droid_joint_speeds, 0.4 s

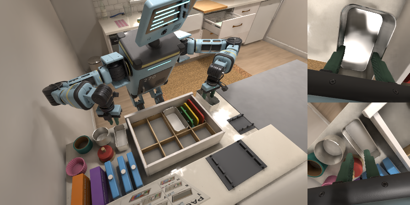R joints 126 92 -84 137 -78 102 -97, 304 -390 165, 0 0 -100, 60 80 0, 22. L joints 120 51 -94 124 93 -88 66, 411 208 101, 0 0 -100, -11 -99 0, 54. Torso joints 424. Base. Camera 825 -419 802, -60 32 -73, 52 85 -6

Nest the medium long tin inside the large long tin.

[-0.08, 0.00, -0.01, -0.01, -0.06, -0.06, 0.69, 0.80, 0.32, -0.19, 0.19, -0.14, 0.42, -0.24, 0.08, 0.48, 0.003, 0.000, 0.000, 0.000]
